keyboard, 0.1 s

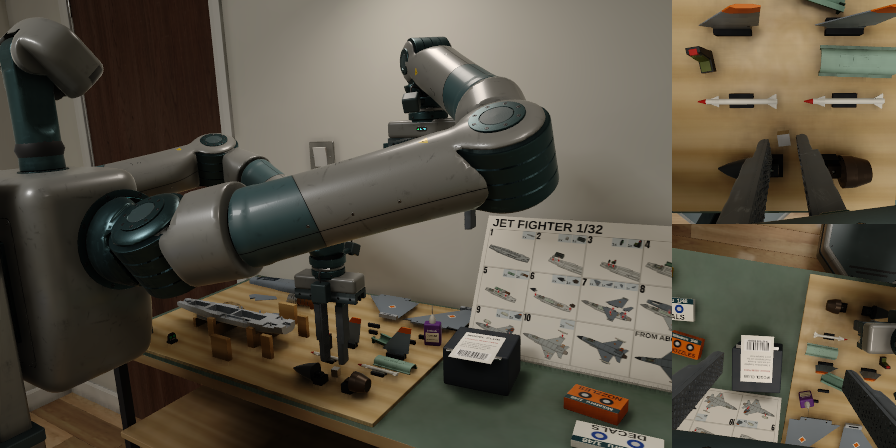R 150 186 897, 0 100 0, -82 0 57, 128. L -32 462 973, 0 100 0, 89 0 -45, 28. Base. Camera 1315, -1 20 98, 100 6 0

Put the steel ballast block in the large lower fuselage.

R> x40 L> d1 f7 w1
